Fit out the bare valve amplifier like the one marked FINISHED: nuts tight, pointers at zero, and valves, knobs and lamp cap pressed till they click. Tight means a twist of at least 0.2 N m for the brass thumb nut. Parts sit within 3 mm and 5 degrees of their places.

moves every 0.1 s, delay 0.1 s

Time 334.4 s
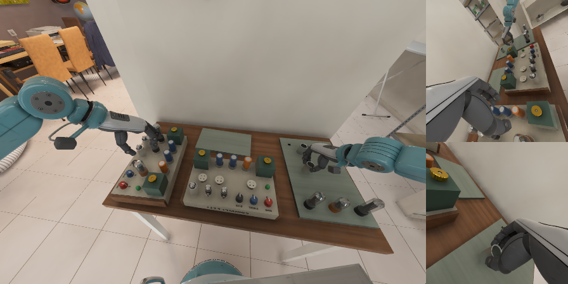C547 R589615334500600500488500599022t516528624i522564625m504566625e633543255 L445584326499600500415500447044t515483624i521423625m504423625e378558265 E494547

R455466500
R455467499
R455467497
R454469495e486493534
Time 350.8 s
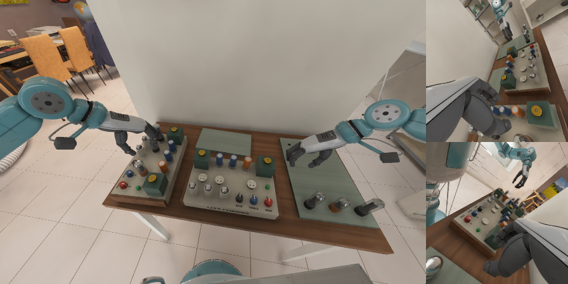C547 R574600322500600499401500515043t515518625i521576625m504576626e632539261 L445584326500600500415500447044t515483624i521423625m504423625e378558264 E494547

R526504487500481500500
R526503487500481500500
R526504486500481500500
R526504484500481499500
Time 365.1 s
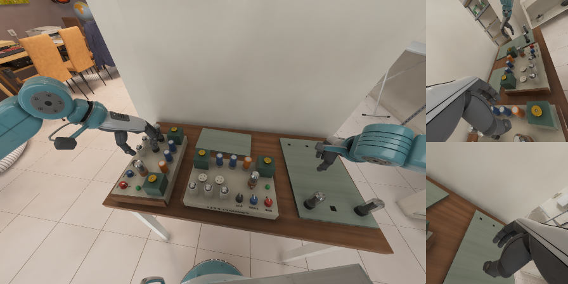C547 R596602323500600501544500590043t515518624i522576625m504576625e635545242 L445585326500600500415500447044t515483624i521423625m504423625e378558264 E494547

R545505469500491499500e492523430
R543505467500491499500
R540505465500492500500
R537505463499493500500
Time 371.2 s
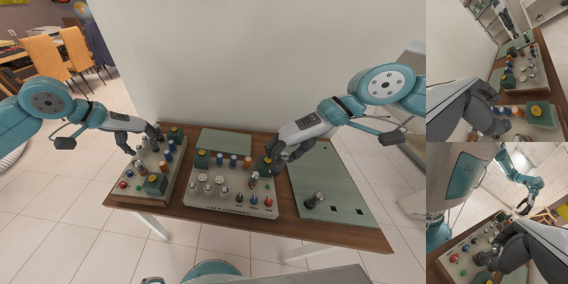C547 R543578311500600500401500490023t515527624i522565625m504565625e624534276 L445584325499600500415500447044t515483624i521423625m504423625e378558265 E494547

R471499506500481500500
R471500506500481500500
R471500506500481501500
R471502505500482501500e468497531
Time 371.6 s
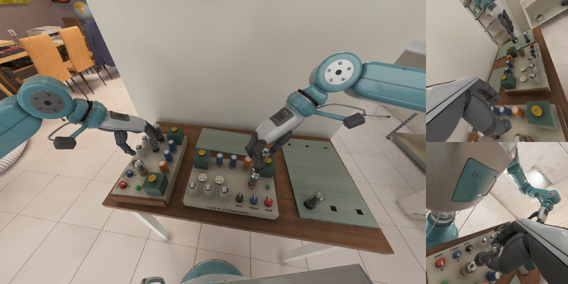C547 R532578314500600500406500465023t515527624i522565625m504565625e616533288 L445584325499600500415500447044t515483624i521423625m504423625e378558265 E494547

R471506505501482500500
R471510505501481500500
R471514505500481500500
R471516506500482500500
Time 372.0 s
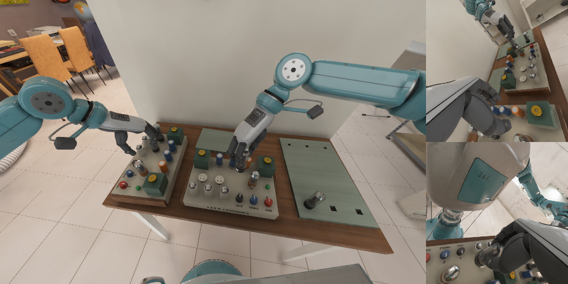C547 R518582316500600500421500438023t515527624i522565625m504565625e599535303 L445585326499600500415500447044t515483624i521423625m504423625e378558265 E494547

R471517506501482500500
R471517505501481500500e460507518
R471516505501481500500e457507516
R471517506500481500500e455508513
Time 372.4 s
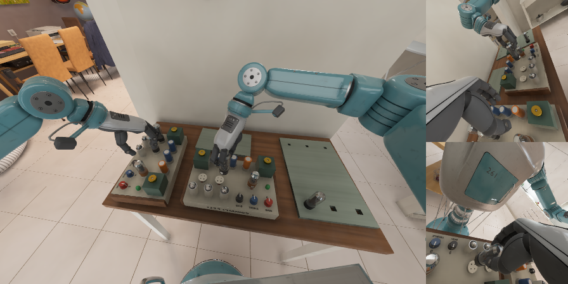C547 R506589318500600500441500419023t515527624i522565625m504565625e581538311 L445584325499600500415500447044t515483624i521423625m504423625e378558265 E494547

R471517506500481500500
R472517505501482500500
R473516505501483500500
R477513504501485500500
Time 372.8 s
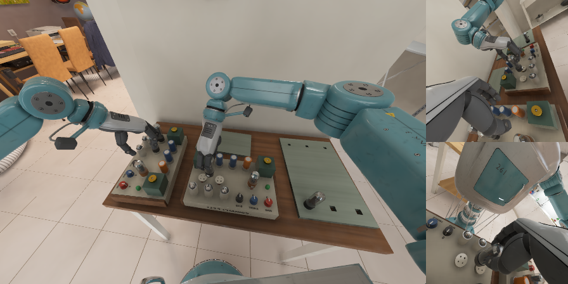C547 R494597321500600500465500407023t515527624i522565625m504565625e562543314 L445585326499600500415500447044t515483624i521423625m504423625e378558265 E494547

R483509503500489500500
R491506502500494500500
hold
hold
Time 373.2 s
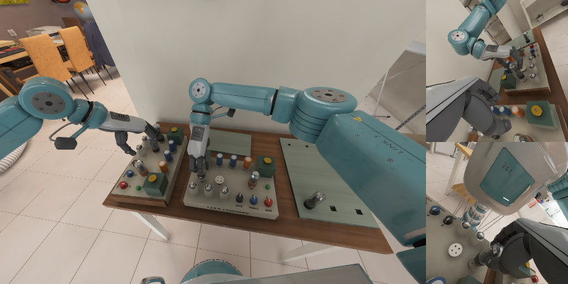C547 R489600322500600499475499403023t515527624i522565625m504565625e553545314 L445585326499600500415500447044t515483624i521423625m504423625e378558265 E494547

R500499500
hold
hold
R500501500501500500500
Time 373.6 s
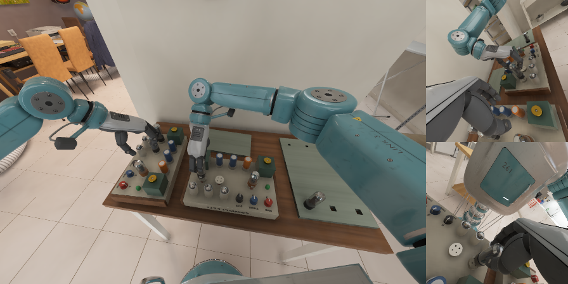C547 R489599322500600500475500403023t515527624i522565625m504565625e553545314 L445585326500600500415500447044t515483624i521423625m504423625e378558265 E494547

R501502500
R501503500501501499500
R501504500501501499500
R501505500
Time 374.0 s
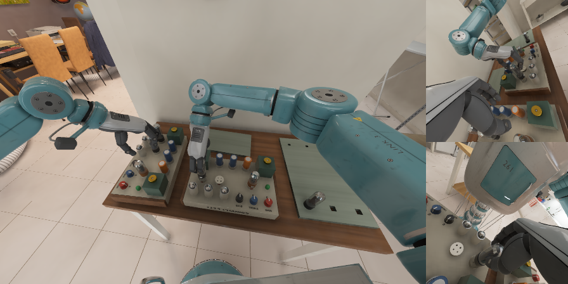C547 R489601322501600501474502403023t515527624i522565625m504565625e553545314 L445585326500600500415500447044t515483624i521423625m504423625e378558265 E494547

R501505500501501500500
R500504500
R500502500500500500500
hold
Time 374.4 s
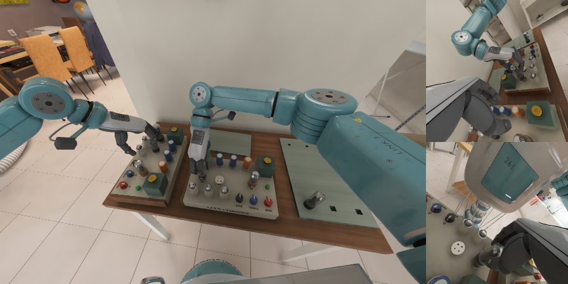C547 R490602322501600502473502404023t515527624i522565625m504565625e554546314 L445585326500600500415500447044t515483624i521423625m504423625e378558265 E494547

hold
Rt504527490i499483494m500490496
R500501500t504529490i499482494
Rt504529489
R501502500
R501504500t503526491i498484494
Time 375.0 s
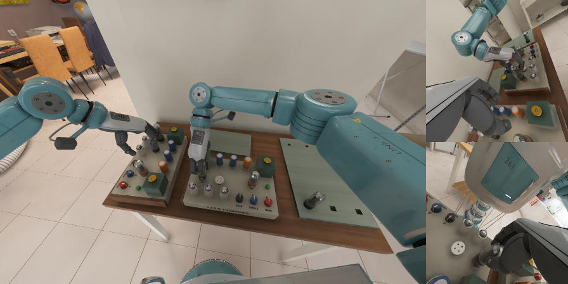C547 R490602322501600502474502404022t515528624i522564625m504565625e554546314 L445585326500600500415500447044t515483624i521423625m504423625e378558265 E494547

R501506500t503521494i498486496m500492497
R500508500t503524492i498484495m500491497
R500509500500499500500t504527490i499482494m501490496e499501500
R501510500t504529489
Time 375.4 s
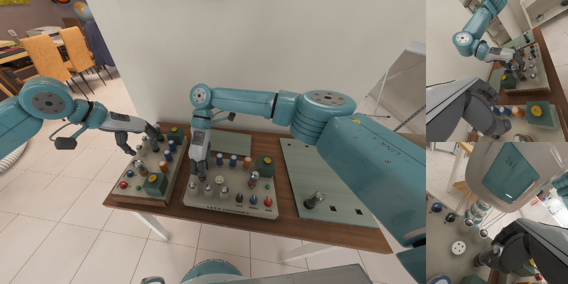C547 R490603322501600502474502404022t515527624i521565625m504565625e554547314 L445585326500600500415500447044t515483624i521423625m504423625e378558265 E494547

R501511501
R501512501
R501512501i498481493
hold
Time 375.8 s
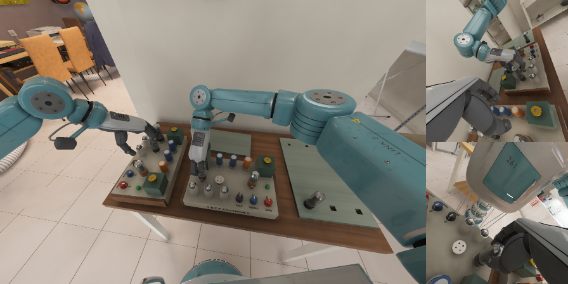C547 R490605322500600502475502403022t515528624i522565625m504565625e554547314 L445584326500600500415500447044t515483624i521423625m504423625e378558265 E494547

hold
hold
R500504500
R499500499500500500500t502522493i499486496m500493498
R499500499t501508498i499495499m500497499
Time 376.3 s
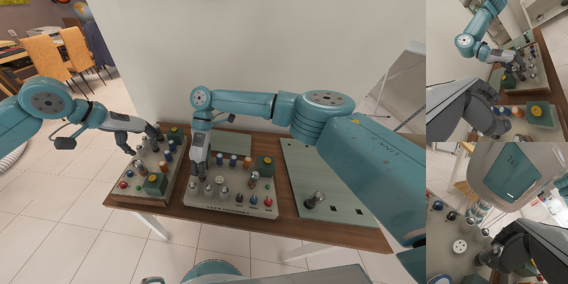C547 R490605322500600502475502403022t515528624i522564625m504565625e554547314 L445584326500600500415500447044t515483624i521423625m504423625e378558265 E494547

R499500499t500499500i500501500m500501500
Rt500499500i500501500
Rt500499500i500502500m500502500
R500500500t500499500i500502500m500503500
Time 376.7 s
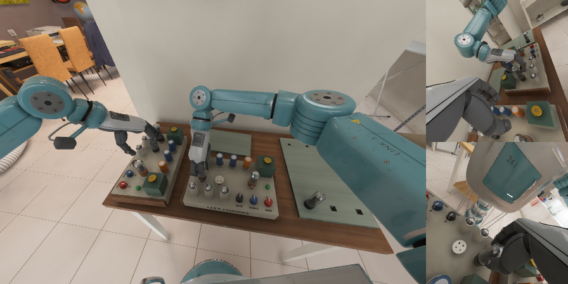C547 R490604321500600502475502403026t515525624i522566625m504566625e554546314 L445584326500600500415500447044t515483624i521423625m504423625e378558265 E494547

Rt500495500i500506500m500506500
Rt500493500i500507500m500507500
Ri499506500
Rt500498500
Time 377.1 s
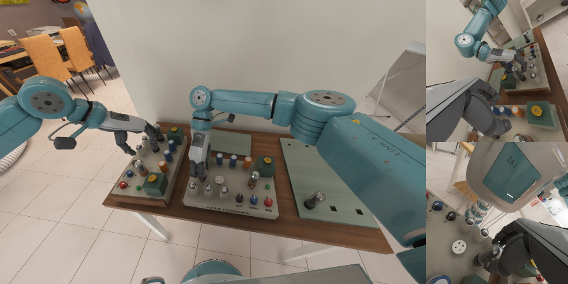C547 R490604321500600502475502403038t515520624i522572625m504573625e554546314 L445584326500600500415500447044t515483624i521423625m504423625e378558265 E494547

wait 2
R500499500
R500494500
R500488500t500499500i500502500m500502500
R503479500
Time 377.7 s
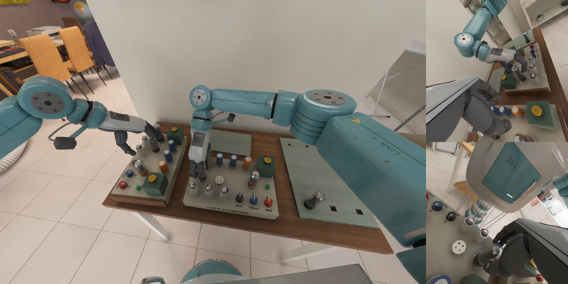C547 R490603321500600502475502403040t515519624i521574625m504574625e554546314 L445584325500600500415500447044t515483624i521423625m504423625e378558265 E494547

R507472499
R518474496500502500500e523484501
R529481493499503500500e536487499
R541491491499504500500e547493496
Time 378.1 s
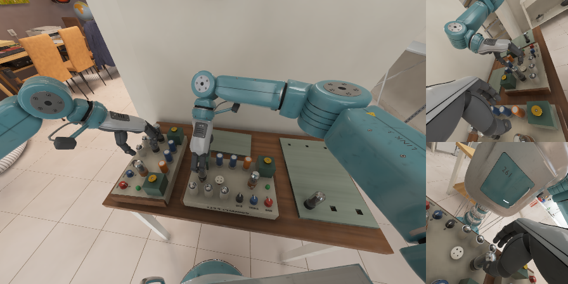C547 R493593321500600503474502404043t515518624i521576625m504576625e559541314 L445584325500600500415500447044t515483624i521423625m504423625e378558265 E494547

R547499490499505500500e552499492
R550504489499505500500e554502488
R550506489499505500500e552503484
R551507489499505500500e549503481
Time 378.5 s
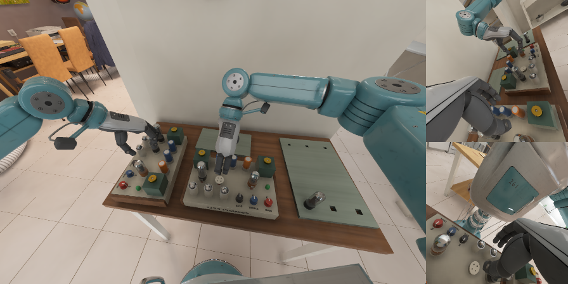C547 R514592316500600502466502406043t515518624i521576625m504576625e586540310 L445584326500600500415500447044t515483624i521423625m504423625e378558265 E494547

R550507489499504500500e546502478
R550507489499504500500
R550507489499505499500
R550509489499505499500
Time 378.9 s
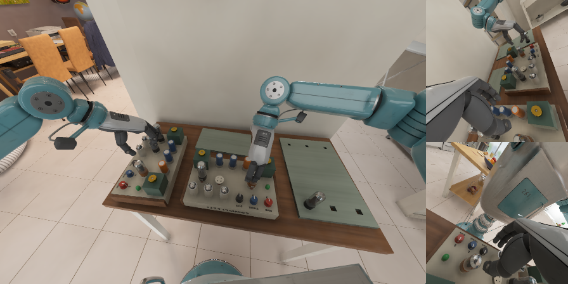C547 R533595312499600502461501408043t515518624i521576625m504576625e601540302 L445584326500600500415500447044t515483624i521423625m504423625e378558264 E494547

R550510489499505500500
R549511489499505500500e533502465
R549511489500505499500e530499464
R549511489500504499500e527499463
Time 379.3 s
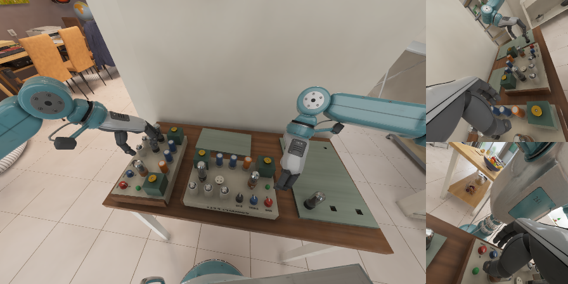C547 R554599308499600501454500411043t515518624i521576625m504576625e617542288 L445585326500600500415500447044t515483624i521423625m504423625e378558264 E494547

R549511489499504500500
R548510490499504500500
R544510491499504499500
R533507493500504499500
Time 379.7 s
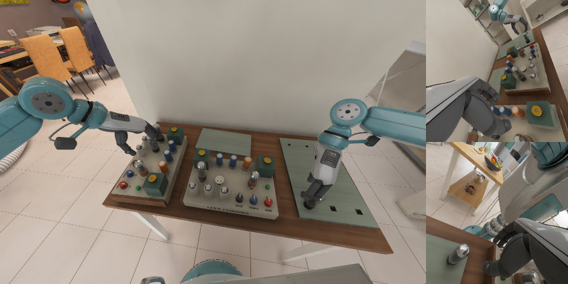C547 R577604303499600500448500415043t515518624i521576625m504576625e628543269 L445585326500600500415500447044t515483624i521423625m504423625e378558265 E494547

R521505495
R510502498
hold
hold
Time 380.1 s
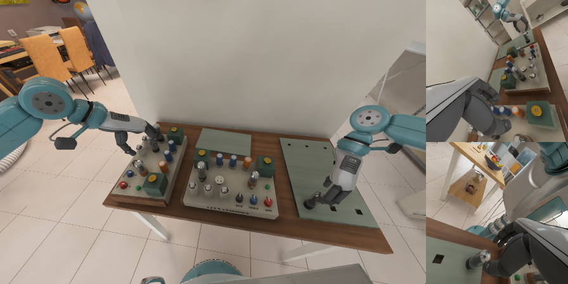C547 R585606301499600500445500416043t515518624i521576625m504576625e630543265 L445585326500600500415500447044t515483624i521423625m504423625e378558265 E494547

R500500500
hold
R500502500
R500505500
R500510500
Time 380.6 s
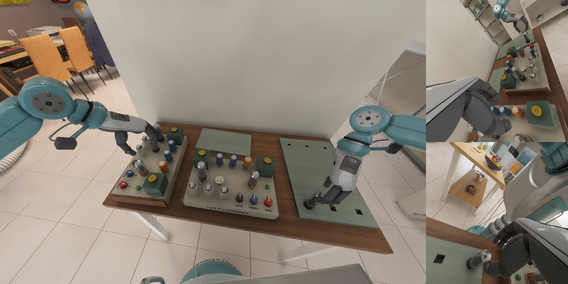C547 R585606301500600500445500416043t515518624i521576625m504576625e630543265 L445585326500600500415500447044t515483624i521423625m504423625e378558265 E494547

R500515500
R500519501t500505500i500495500m500495500
R500520500499500499500
R500517500t500505500i500495500m500495500
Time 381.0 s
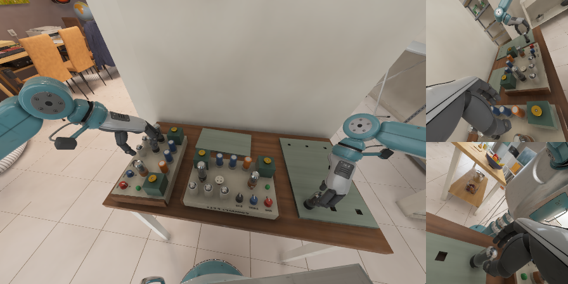C547 R585613301500600500445500416039t515520624i521574625m504574625e629544266 L445585326500600500415500447044t515483624i521423625m504423625e378558265 E494547

R500511500500500500500t500504500i500495500m500495500
R500505500t500504500i500495500m500495500
Ri500495500m500495500
Rt500504500i500495500m500495500
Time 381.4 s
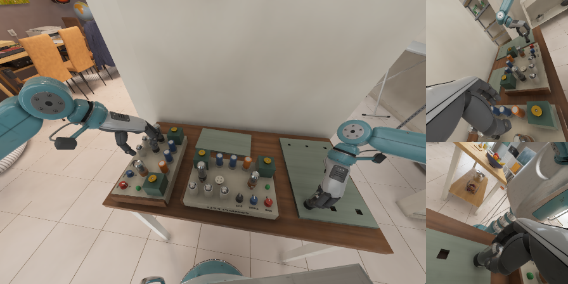C547 R585617301500600499445500416028t515525624i521568626m504568625e629545268 L445585326500600500415500447044t515483624i521423625m504423625e378558265 E494547

R500500500t500499500i500499500m500495500
Rm500495500
Rt500505499i500496499m500499500
Rt501514497i500491498m500499499
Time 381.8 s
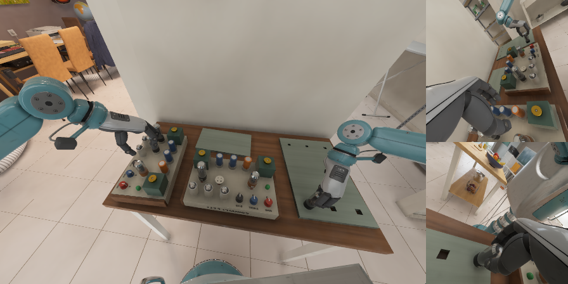C547 R585617301500600499445500416026t515524625i521566626m504563626e629545268 L445585326500600500415500447044t515483624i521423625m504423625e378558265 E494547

hold
R500497500t501514496i499491497m500497498
R500491500t501514496i499490497m500496498
R498483502500502500500t501515496i499489497m500495498
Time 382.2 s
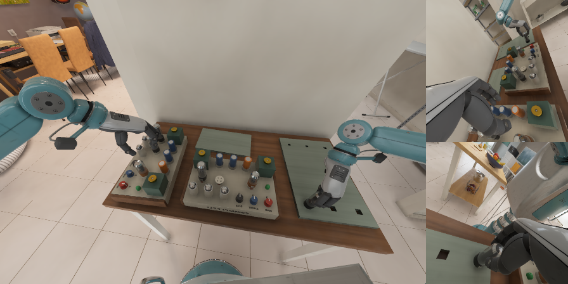C547 R585616301500600499445500416023t515526624i521565625m504564625e629545268 L445585326500600500415500447044t515483624i521423625m504423625e378558265 E494547

R495475506500505500500
R491473512500509500500
R487476516500513500500t502516496
R484479518500516500500i500488496
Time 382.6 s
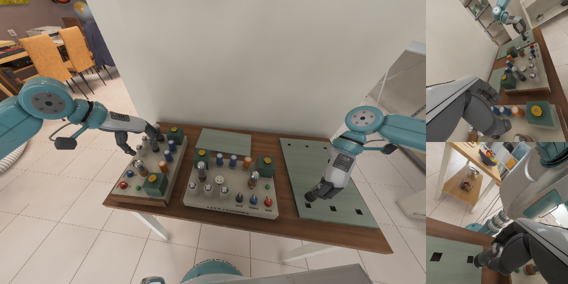C547 R582606304500600500438500422023t515526624i521565626m504564625e629543267 L445585326500600500415500447044t515483624i521423625m504423625e378558265 E494547

R482481518500518500500
R482482517500519500500t502517496i499488496m501495498
R482482515500520500500e499493503
R482482514500519501500t503518495
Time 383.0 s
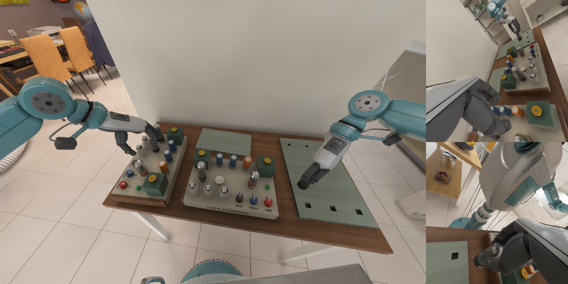C547 R575598311501600499419500441023t515526624i521565625m504564625e628542270 L445585326500600500415500447044t515483624i521423625m504423625e378558265 E494547

R482482513500519501500i499488496
R482483512500519500500
R483482512501519500500t502519495i500487496m500494498
R483482511501519500500
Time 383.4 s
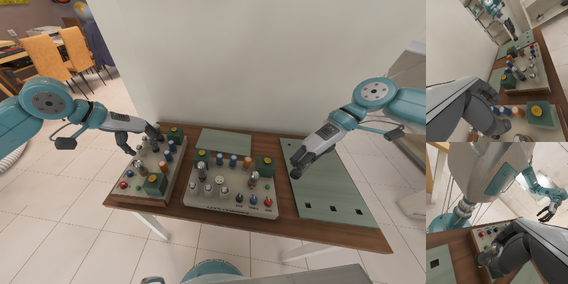C547 R567591317500600499406500466023t515526624i521565625m504564625e628540271 L445585326500600500415500447044t515483624i521423625m504423625e378558265 E494547

R483483511500519500500t502520494i499486496
R482485510500519501500
R482487510500519501500
R483490509500519500500
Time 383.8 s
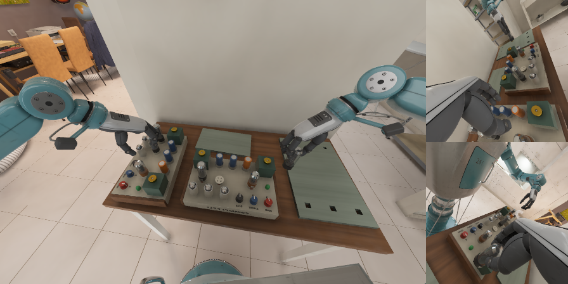C547 R560584321500600499400500493023t515527624i521565626m504564625e627539271 L445585326500600500415500447044t515483624i521423625m504423625e378558264 E494547

R483493508500519500500
R483496507501519500500
R483498507501520500500
R483500507500520500500e498495505
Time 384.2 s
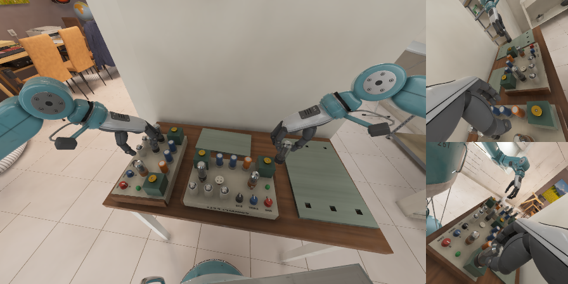C547 R553581325501600500402501521023t515527624i521565626m504564625e627538272 L445585326500600500415500447044t515483624i521423625m504423625e378558265 E494547

R483500506500519501500
R483499506500519501500
R483499505500519500500
R483500504500519500500
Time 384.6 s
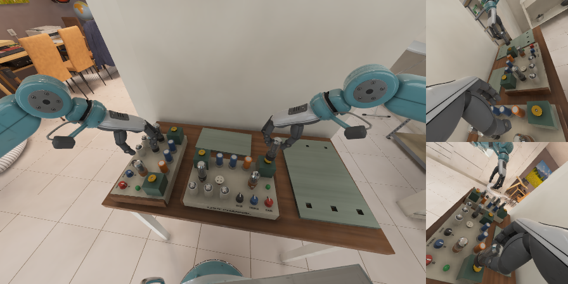C547 R545580327500600499412500547023t515527624i521565626m504564625e626535275 L445584325499600500415500447044t515483624i521423625m504423625e378558265 E494547

R483501503500519500500
R483501503500520500500
R483501503500520500500
R483501502500519500500
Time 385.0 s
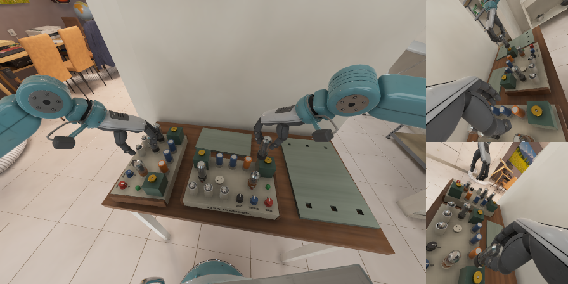C547 R538581329500600499428501570023t515527624i521565626m504564625e622534280 L445584325499600500415500447044t515483624i521423625m504423625e378558265 E494547

R483501501500519500500
R483501501500519500500
R483502501500519500500
R484503500500519500500
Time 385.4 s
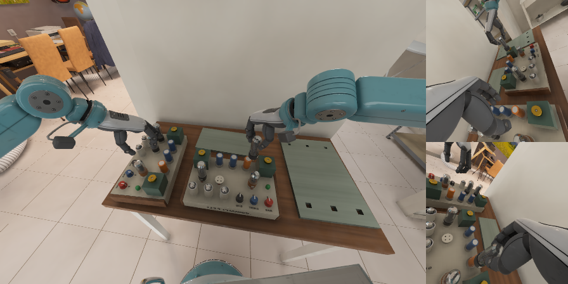C547 R530582329501600499453501588023t515527624i521565626m504564625e613532291 L445584325499600500415500447044t515483624i521423625m504423625e378558265 E494547

R484502499501520500500
R483502499501520500500e471493523
R483502498500519500500e469493522
R484502497500519500500e470493520
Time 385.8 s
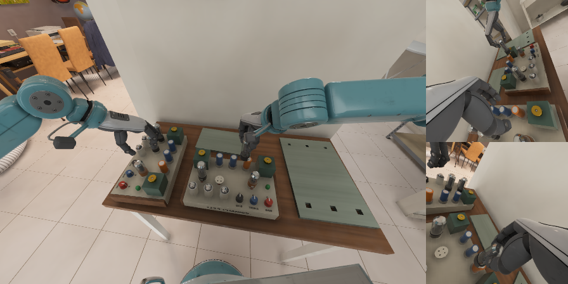C547 R524583329500600500477500597023t515527624i521565626m504564625e605531298 L445584326499600500415500447044t515483624i521423625m504423625e378558265 E494547

R484502497500519500500
R484502497500519500500
R483504496500519500500
R484507495500519500500
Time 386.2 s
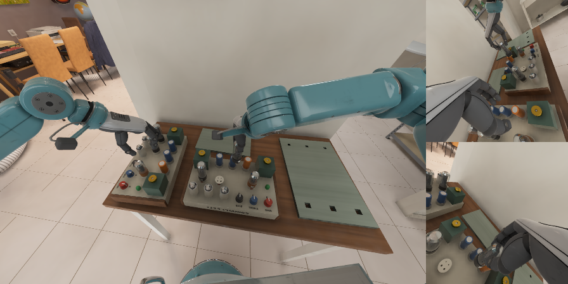C547 R517585328500600500508500600023t515527624i521565626m504564625e588529308 L445585326499600500415500447044t515483624i521423625m504423625e378558265 E494547

R484512494500519500500e462502513
R484517493500519500500e462498511
R484521493500519500500e460492508
R485522491500519499500e460493506
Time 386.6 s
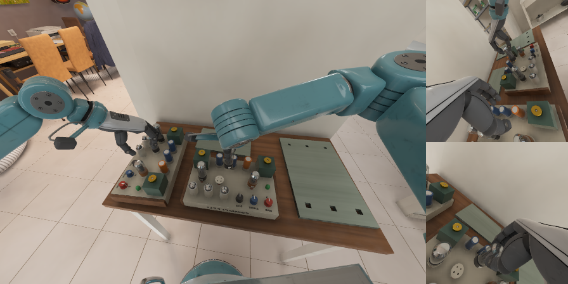C547 R510591325500600499535501594023t515527624i521565626m504564625e572528312 L445584325499600500415500447044t515483624i521423625m504423625e378558264 E494547

R485521489500518500500e459495503
R488518489500515500500e468500502
R492512492500511500500e478504501
R496508494500506500500
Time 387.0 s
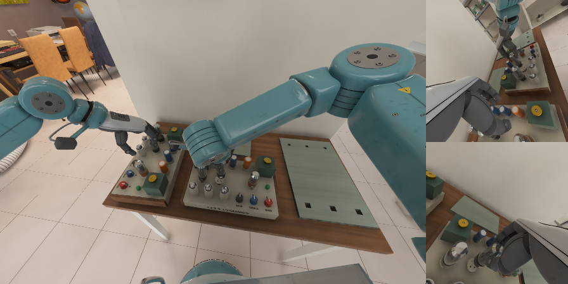C547 R505599321500600500555500584023t515527624i521565626m504564625e558528313 L445585326499600500415500447044t515483624i521423625m504423625e378558265 E494547

hold
hold
R500500500500500500500
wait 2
R500501500501501500500
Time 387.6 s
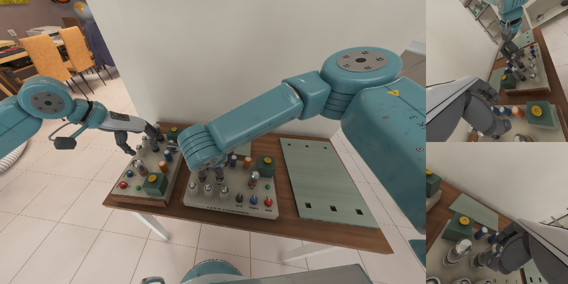C547 R505600320500600500556500583023t515527624i521565626m504564625e557529313 L445584326500600500415500447044t515483624i521423625m504423625e378558265 E494547

R500502500501503501500
R500505500502503501500
R501506500502502501500
R501505500
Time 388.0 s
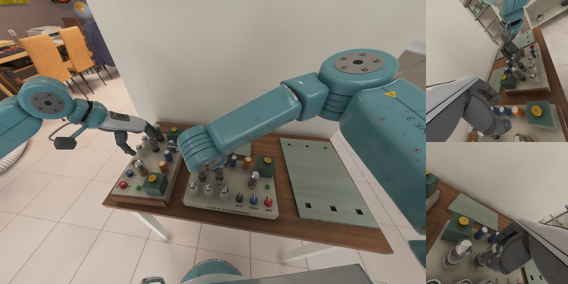C547 R505601320499600502559499581023t515527624i521565626m504564625e557530314 L445584326500600500415500447044t515483624i521423625m504423625e378558265 E494547

R500503500500501500500
hold
hold
hold
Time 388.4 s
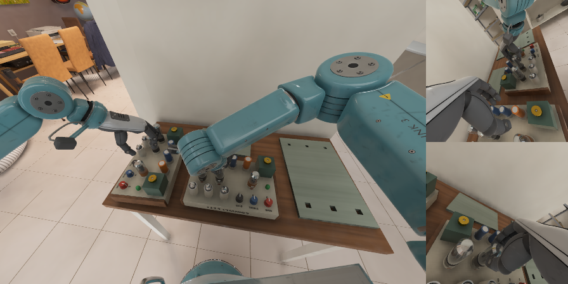C547 R505602320499600503560499580023t515527624i521565626m504564625e556531314 L445584326500600500415500447044t515483624i521423625m504423625e378558265 E494547

Rt504527491i499480493m500492497
R500501500500501500500t504529490i499479492
R500502499m501491497
R501504499
R501506499
R501508499500501500500
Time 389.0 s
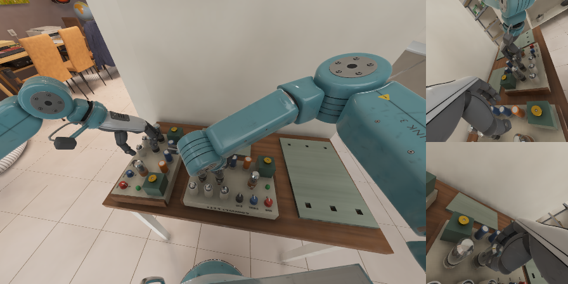C547 R505602320499600503561498580022t515527624i521564625m504564625e556532314 L445584326500600500415500447044t515483624i521423625m504423625e378558265 E494547

R501510499
R501511500
R501511500
R501512499
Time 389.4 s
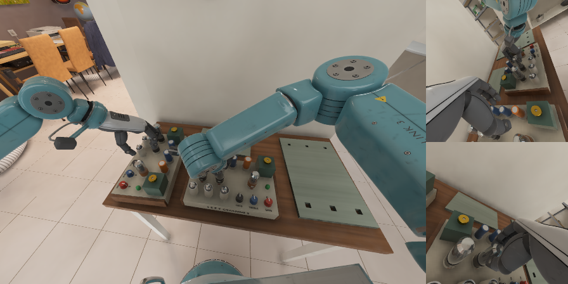C547 R505604320499600504561498579022t514527624i521564625m504563625e556532314 L445584326500600500415500447044t515483624i521423625m504423625e378558265 E494547

hold
hold
hold
R500504500
R500502501t503523493i500485495m500493498
